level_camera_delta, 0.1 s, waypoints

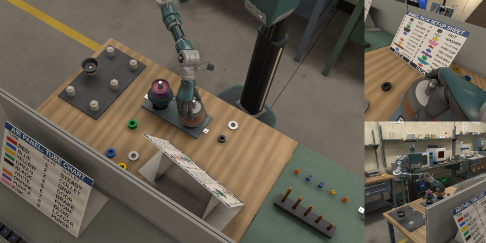R 109 1538 1002, 31 92 -23, -40 -10 -91, 91, tips 15 -9 124, 21 99 125, 4 94 125, -12 92 122, -28 93 108. Base. Camera 2506, 3 85 52, 100 -4 0

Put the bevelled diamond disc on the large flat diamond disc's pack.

R499510500499500496485t499516503i499488501m500497500r500498500 B500500500
